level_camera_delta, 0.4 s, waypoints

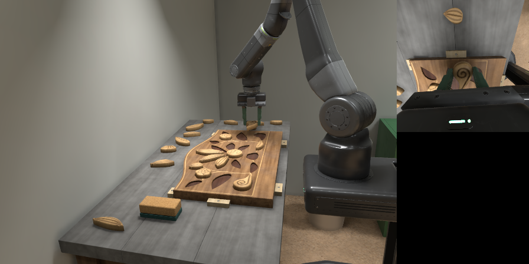R 196 387 1239, 0 100 0, 97 0 -23, 46. Base. Camera 1259, -2 32 95, 100 7 0

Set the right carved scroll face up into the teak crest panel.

R522507464500454500491 B500500500
